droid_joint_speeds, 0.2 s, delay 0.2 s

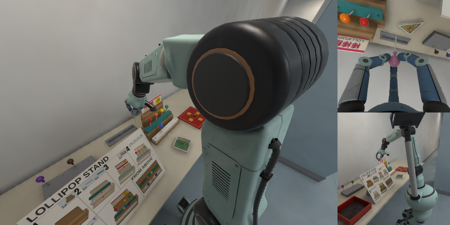R joints 16 -2 106 20 43 -102, 483 -81 292, 44 7 -89, 21 96 18, 20, tips 0 -17 146, 16 9 146, -17 10 146. Torso joints 232. Base. Camera 32 146 670, 52 -58 -63, -75 -67 0

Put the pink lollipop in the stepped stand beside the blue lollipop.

[0.51, 0.19, 0.03, 0.33, -0.05, -0.51, 0.96, 0.000, 0.000, 0.000, 0.000, 0.000, 0.000, 0.000, 0.000, 0.000, 0.000, 0.000, 0.000, 0.00]
